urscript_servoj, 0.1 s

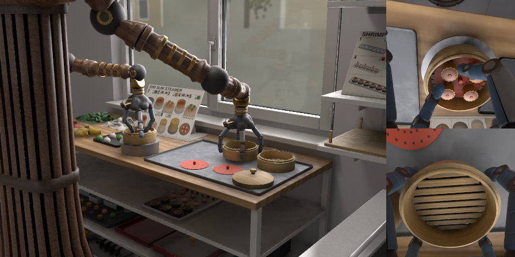R joints 59 59 -93 72 61 -78 -15, 713 -471 48, 1 0 -100, 85 52 0, 164, tips 0 -93 179, 91 0 179, 0 91 179, -92 -1 178. L joints 29 61 -103 110 56 -91 38, 523 -9 127, 3 3 -100, -68 73 0, 41, tips 0 30 179, 141 0 162, 0 -30 179, -146 0 157. Torso joints 491. Base. Camera -1127 -1369 670, 82 52 -25, 53 -85 0
servoj([1.0336, 1.0348, -1.6263, 1.2557, 1.0647, -1.3564, -0.2584]) # right
rq_move(41) # right
set_thumb([0.000, -0.093, 0.179]) # right
set_index([0.091, 0.000, 0.179]) # right
set_middle([0.000, 0.091, 0.179]) # right
set_ring([-0.092, -0.001, 0.178]) # right
servoj([0.5035, 1.0600, -1.8005, 1.9201, 0.9761, -1.5797, 0.6589]) # left
rq_move(201) # left
set_thumb([0.000, 0.030, 0.179]) # left
set_index([0.141, 0.000, 0.162]) # left
set_middle([0.000, -0.030, 0.179]) # left
set_ring([-0.146, 0.000, 0.157]) # left
set_torso([0.491])
set_base([0.000, 0.000, 0.0000])

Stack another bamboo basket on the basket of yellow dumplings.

servoj([1.0528, 1.0333, -1.6300, 1.3594, 1.0485, -1.4036, -0.1836]) # right
rq_move(60) # right
set_thumb([0.000, -0.089, 0.180]) # right
set_index([0.083, 0.000, 0.180]) # right
set_middle([0.000, 0.083, 0.179]) # right
set_ring([-0.084, 0.001, 0.179]) # right
servoj([0.5261, 1.0862, -1.7386, 1.9567, 1.0317, -1.6345, 0.6824]) # left
rq_move(199) # left
set_thumb([0.000, 0.031, 0.179]) # left
set_index([0.145, 0.000, 0.158]) # left
set_middle([0.000, -0.031, 0.179]) # left
set_ring([-0.146, 0.000, 0.158]) # left
set_base([0.000, 0.000, -0.0003])
